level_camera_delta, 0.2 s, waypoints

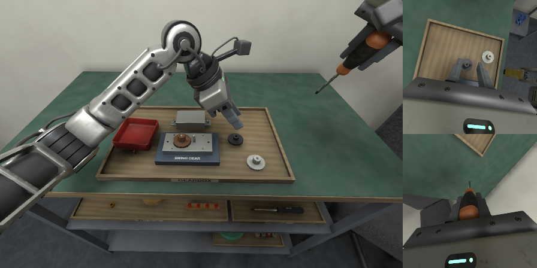R 299 138 336, 9 87 49, -69 -30 66, 29. L 84 275 316, 57 82 -1, -2 0 -100, 34. Base. Head 3 46. Camera 376, 0 72 69, 100 0 0

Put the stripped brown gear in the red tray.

R500500500500500500490 L458491492500500500500 B500500500
